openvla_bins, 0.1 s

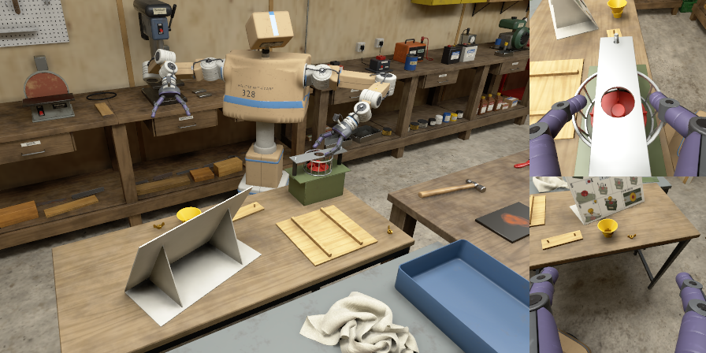R -402 -268 1693, 15 90 -42, -98 8 -18, 126, tips 0 -74 146, 0 74 147. L 237 -112 1649, -74 67 -4, -45 -45 77, 69, tips 0 43 146, 0 -42 146. Base. Camera 924, 1 -87 -49

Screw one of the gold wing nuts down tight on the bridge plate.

128 128 128 128 128 128 255 128 128 128 128 128 128 134 123 125 131 131 122 110 128 123 128 128 133 128 128 128 128
